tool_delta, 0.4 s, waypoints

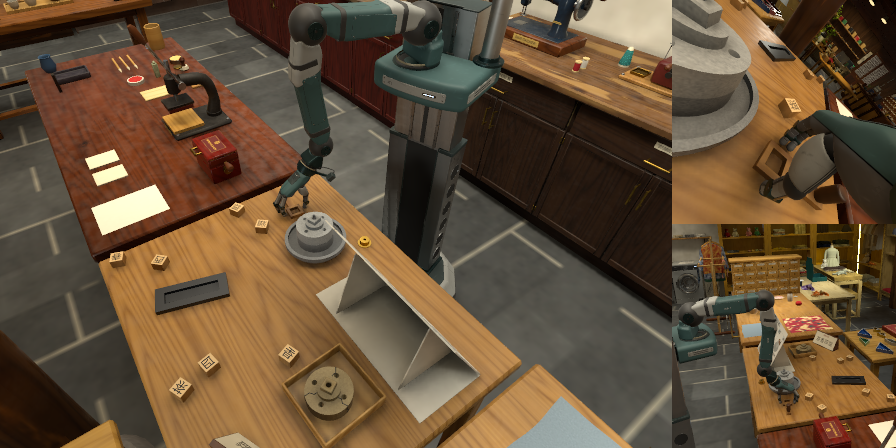R -151 940 1041, 0 100 1, -89 1 -45, 59, tips 15 10 125, 21 84 126, 4 84 125. Base. Camera 958, -1 70 72, 100 1 0

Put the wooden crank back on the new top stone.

R500500503500500500478t500512500i500489500m500488500 B500500500
